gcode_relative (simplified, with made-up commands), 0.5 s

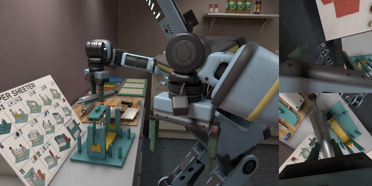R 480 -112 207, -1 -1 -100, -60 80 0, 39. L 329 418 240, 0 0 -100, 70 -71 -1, 110. Base. Camera 506 747 471, -24 -93 -27, -97 24 3

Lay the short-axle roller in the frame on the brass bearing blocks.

T1 G91 G1 X-19.1 Y62.1 Z-2.4 A0.5 B-0.1 C20.6 S27.2
